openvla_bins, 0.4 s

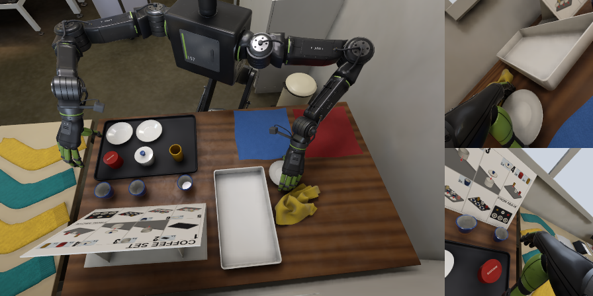R -471 7 718, -1 45 89, -28 85 -44, 96, tips 15 -15 121, 21 109 122, 4 109 124, -13 110 120, -28 108 100. L 247 105 832, -1 46 89, 22 -86 45, 96, tips 15 26 115, 21 -119 116, 4 -109 124, -12 -107 121, -28 -103 103. Base. Camera 802, 1 -44 -90

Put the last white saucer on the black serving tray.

128 128 128 128 128 128 255 128 128 128 128 128 128 128 128 128 128 128 128 128 128 128 128 128 128 128 128 128 247 128 114 133 128 137 132 128 130 128 128 128 128 128 128 128 128 128 128
